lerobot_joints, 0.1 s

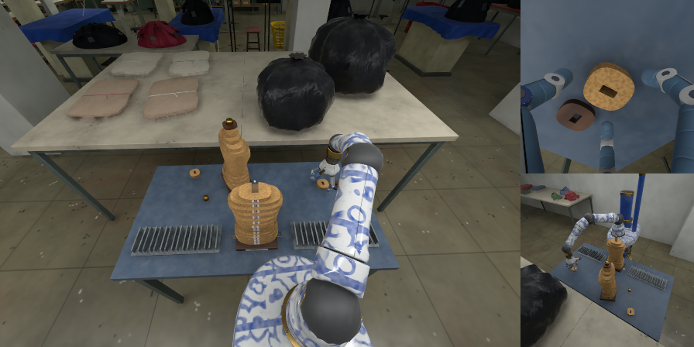R joints 31 66 11 62 -13 53 -22, 603 -255 32, 0 -1 -100, 100 7 0, 85, tips 0 -51 147, 44 25 146, -44 25 147. Torso joints 506. Base. Head -7 49. Camera 18 142 808, 66 -8 -75, -12 -99 0
{"j1.pos": 30.6, "j2.pos": 65.9, "j3.pos": 11.1, "j4.pos": 62.3, "j5.pos": -13.4, "j6.pos": 52.8, "j7.pos": -21.7, "grip.pos": 60, "thumb_x.pos": 0.0, "thumb_y.pos": -50.6, "thumb_z.pos": 146.5, "index_x.pos": 43.7, "index_y.pos": 25.2, "index_z.pos": 146.4, "middle_x.pos": -44.1, "middle_y.pos": 25.4, "middle_z.pos": 146.6, "t1.pos": 505.9, "forward.pos": 0.0, "left.pos": 0.0, "turn_left.pos": 0.0, "pan.pos": -6.9, "tilt.pos": 48.7}

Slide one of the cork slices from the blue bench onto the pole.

{"j1.pos": 30.5, "j2.pos": 67.2, "j3.pos": 10.9, "j4.pos": 61.9, "j5.pos": -13.5, "j6.pos": 51.9, "j7.pos": -21.7, "grip.pos": 60, "thumb_x.pos": 0.0, "thumb_y.pos": -50.8, "thumb_z.pos": 146.5, "index_x.pos": 43.9, "index_y.pos": 25.2, "index_z.pos": 146.4, "middle_x.pos": -44.4, "middle_y.pos": 25.6, "middle_z.pos": 146.6, "t1.pos": 505.9, "forward.pos": 0.0, "left.pos": -0.1, "turn_left.pos": 0.0, "pan.pos": -6.8, "tilt.pos": 48.7}
